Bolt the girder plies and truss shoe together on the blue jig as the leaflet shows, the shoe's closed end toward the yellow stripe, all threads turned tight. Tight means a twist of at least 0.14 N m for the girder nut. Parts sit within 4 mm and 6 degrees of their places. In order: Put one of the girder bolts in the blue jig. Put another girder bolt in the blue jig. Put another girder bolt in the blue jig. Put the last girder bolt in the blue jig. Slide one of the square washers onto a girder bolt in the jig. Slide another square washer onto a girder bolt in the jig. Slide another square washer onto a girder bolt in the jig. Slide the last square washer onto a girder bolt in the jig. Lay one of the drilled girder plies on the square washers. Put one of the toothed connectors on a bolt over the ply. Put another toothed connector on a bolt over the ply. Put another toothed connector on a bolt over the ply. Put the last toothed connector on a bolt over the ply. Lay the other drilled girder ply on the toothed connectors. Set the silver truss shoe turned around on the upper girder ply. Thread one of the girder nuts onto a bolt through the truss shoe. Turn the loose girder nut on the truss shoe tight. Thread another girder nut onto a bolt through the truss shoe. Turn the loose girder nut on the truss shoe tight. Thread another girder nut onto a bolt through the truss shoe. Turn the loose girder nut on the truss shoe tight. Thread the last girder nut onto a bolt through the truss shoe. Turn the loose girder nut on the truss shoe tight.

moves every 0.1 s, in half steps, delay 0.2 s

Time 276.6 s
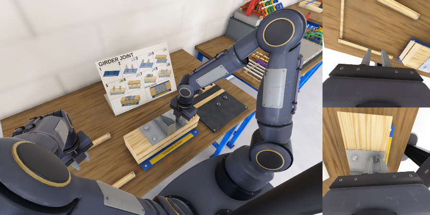C549 R527664371499600501565501424018e573544354 L436649311500600500560500580029e469542258

R503500496500606500500
R503500496500608500500
R503500496498608500500
R503500496498606500500
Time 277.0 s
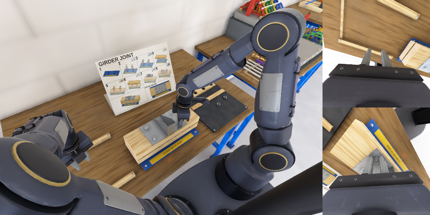C549 R527665371500600501494501400018e568543347 L436649311500600500560500580029e469542258

R503500494500608500500
R503500494500606500500
R503500494498606500500e465502464
R503500494498608500500
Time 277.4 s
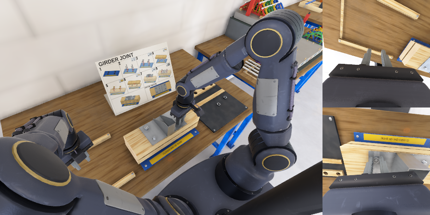C549 R527665371500600501425500434018e562542341 L436649311500600500560500580029e469542258

R503500494498608500500
R501500494500606500500
R501500494500600500500
R501500494500588502500
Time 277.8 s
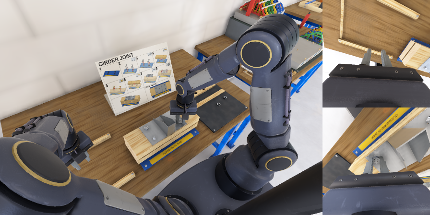C549 R527665371500600500400500504018e556543334 L436649311500600500560500580029e469542258

R501500496498578502500
R502500498498570500500
R504500499500560500500
R504500499500550500500
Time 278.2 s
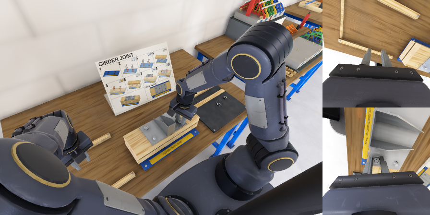C549 R527665371500600500422500563021e550544328 L436649310500600500560500580029e469542258

R504500499500532500500
hold
hold
R505500497500498500510
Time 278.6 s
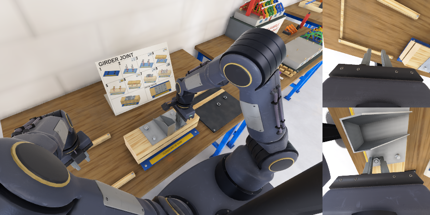C549 R527665371500600500448500586021e546546324 L436649311500600500560500580029e469542258

R505500497500498500509
hold
hold
R502496500
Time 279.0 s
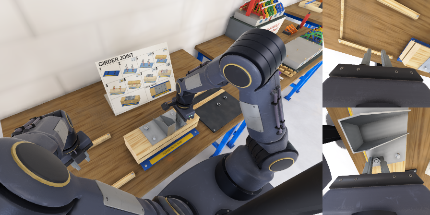C549 R527665371500600500449500586029e546546324 L436649311500600500560500580029e469542258

R502484500
R506470503500496500500
R520460515500478500500
R540458531500460500500
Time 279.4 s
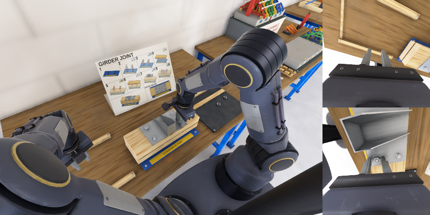C549 R527664371500600500449500586029e547545323 L436649311500600500560500580029e469542258

R556472543500442500500
R567490551500430500500
R570498556500424500500
R572500558500424500500
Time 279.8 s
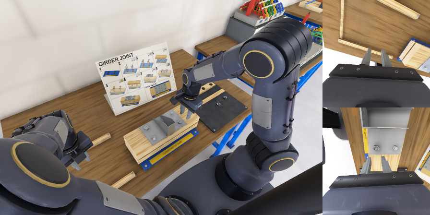C549 R534656377500600500428500569029e557541327 L436649310500600500560500580029e469542258

R570500556500424500500
R570498556500424498500e547502548
R568498555500424498500e544504541
R568500555500424500500e546508542
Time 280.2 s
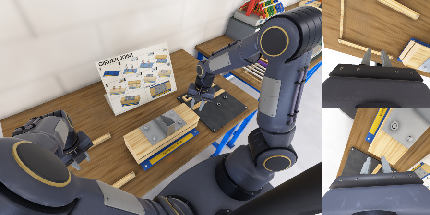C549 R549656389499600500402500521029e570540340 L436649311500600500560500580029e469542258

R570500556500422500500e548510540
R569500553502424500500e543510537
R567502553502422500500
R563508550500424500500
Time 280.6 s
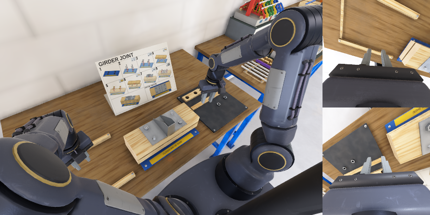C549 R562656400500600499405500467029e580541349 L436649311500600500560500580029e469542258

R559514548500424500500
R554518543500422500500
R549524538502422500500
R543532533502424500500
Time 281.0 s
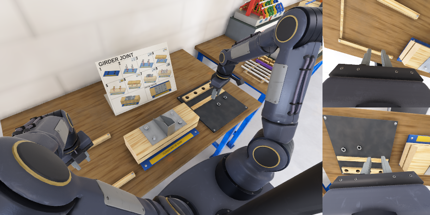C549 R575658411500600499436499423029e588544357 L436649311500600500560500580029e469542258

R540540531502422500500
R534544526500422500500
R527552520500424500500
R520556515502428500500
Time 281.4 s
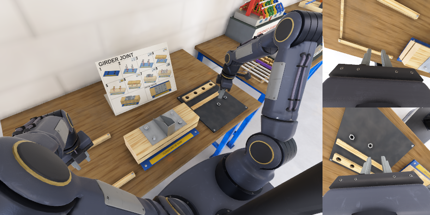C549 R585664419500600500488500401029e593549365 L436649311500600500560500580029e469542258

R513554508502438500500
R508546503502450500500
R504534501502464500500
R502522498500478500500
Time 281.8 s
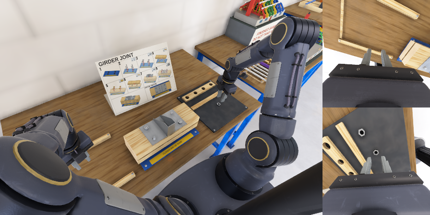C549 R589676423500600500538500408029e597557374 L437649311500600500560500580029e469542258

R500510498500490500500
hold
hold
hold
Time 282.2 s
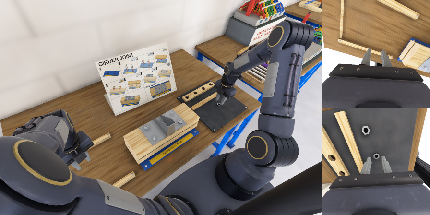C549 R590682423500600500555500416029e599560377 L437649311500600500560500580029e469542258

hold
hold
R499498496
hold
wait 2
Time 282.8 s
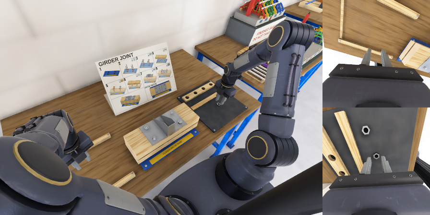C549 R589682423500600500555500416029e599560377 L437649311500600500560500580029e469542258

R502514500
R504528501500498500500
R504530499
R502520498
R500512498
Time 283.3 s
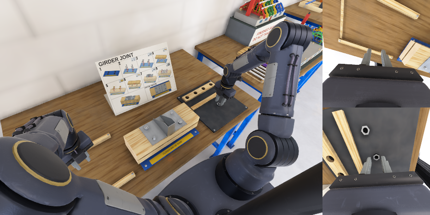C549 R590685423500600500555500416029e598562378 L436649311500600500560500580029e469542258

R500506498
hold
R500500498
hold
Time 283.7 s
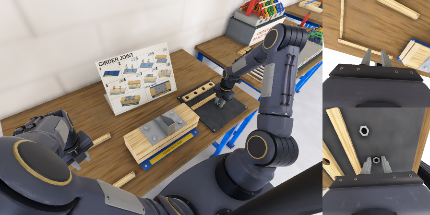C549 R590688423500600500555500417029e598564380 L437649311500600500560500580029e469542258

hold
hold
R500498498500500500471
hold
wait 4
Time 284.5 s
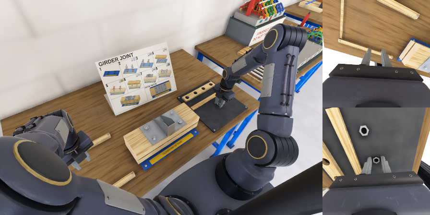C549 R590688423500600500555500417019e598564380 L437649311500600500560500580029e469542258

R502490498500496500500
R502476498500490500500
R500448498502478500500e504470472
R496416497502464500500
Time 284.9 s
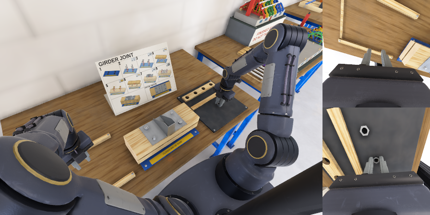C549 R590687423500600500557500418018e598564380 L437649311500600500560500580029e469542258

R489390490500448500500
R478374482498436500500
R464380472498430500500
R446392459500424500500
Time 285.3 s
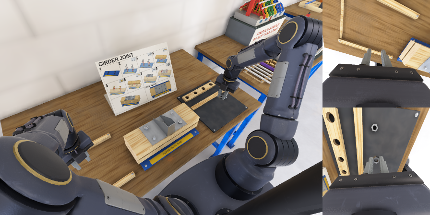C549 R589668422500600500579500439018e601555371 L437649311500600500560500580029e469542258

R424410444500420500500
R409434433498424500500
R398456425498428500500
R395476421500432500500
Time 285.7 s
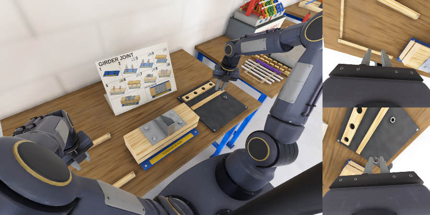C549 R576647413500600500599500489018e605545356 L437649311500600500560500580029e469542258

R394490417500438500500
R392496414500440502500
R392500412498440502500
R396500413498442502500
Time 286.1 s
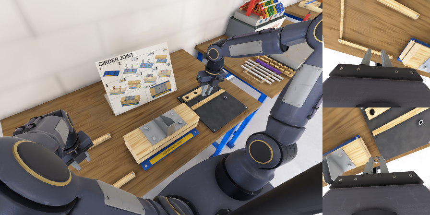C549 R554643396501600501593499536018e603542351 L436649311500600500560500580029e469542258

R398500413500442500500
R396498413500442500500
R399498411500442502500
R399498409500440502500e427510513
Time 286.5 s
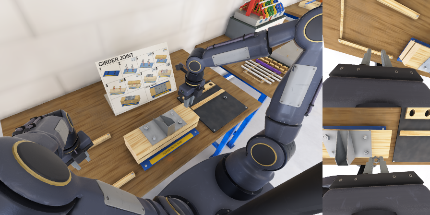C549 R532643378501600501570499572018e595543354 L436649311500600500560500580029e469542258

R403500410500442502500
R405500408498444500500
R415510420498450500500
R437532439500462502500
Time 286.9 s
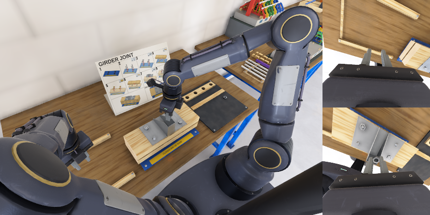C549 R510643359500600500533500595018e580545357 L436649311500600500560500580029e469542258

R461550462500476502500
R485558481500490502500
R499552496
R502540500
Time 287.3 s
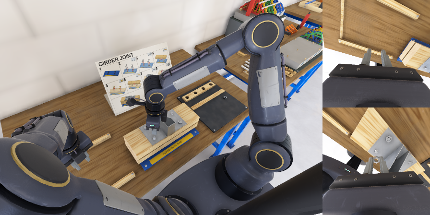C549 R498650348501600500508500600018e565550360 L436649311500600500560500580029e469542258

R502524500
hold
R504502501
hold
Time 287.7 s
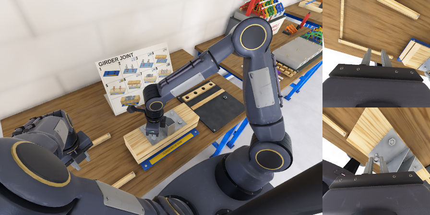C549 R498658348500600500509500600018e560554361 L436649311500600500560500580029e469542258

hold
R502498498
hold
R502504498
R502516500
R502522502
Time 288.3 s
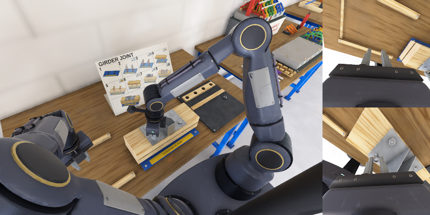C549 R498658348500600500509500600018e560554361 L436649311500600500560500580029e469542258

R502518502
R502510500500524500500
R502504498500568500500
R501500496500604502500e488480462
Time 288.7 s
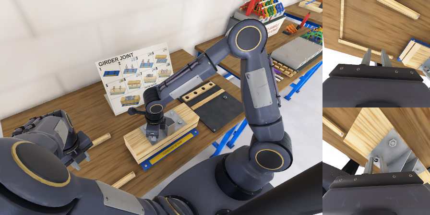C549 R497662348500600500509500600018e558555362 L436649311500600500560500580029e469542258

R500500498500614502500
R500500498500616500500
R500500498500616500500
R500500498500614500500
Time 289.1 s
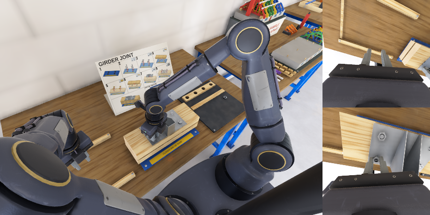C549 R498663348500600500566500576018e556552356 L436649311500600500560500580029e469542258

R500500498500614500500
R502500498500614500500
R502500498500616500500e485488455
R502500498500616500500
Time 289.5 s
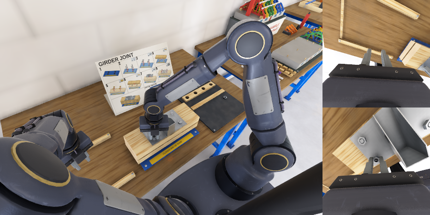C549 R497663348500600500600500502018e553549348 L436649311500600500560500580029e469542258

R502500498500616500500
R502500500500616500500
R502500498500614500500
R502500498500614500500e481498453
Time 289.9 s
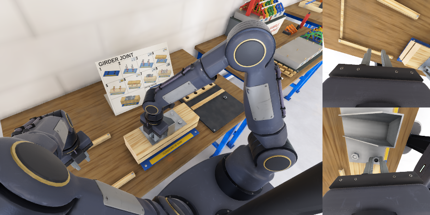C549 R497663348500600500567500426018e550547339 L436649311500600500560500580029e469542258

R502500498500616500500
R502500498500616500500
R504500499500616500500
R504500499498616502500
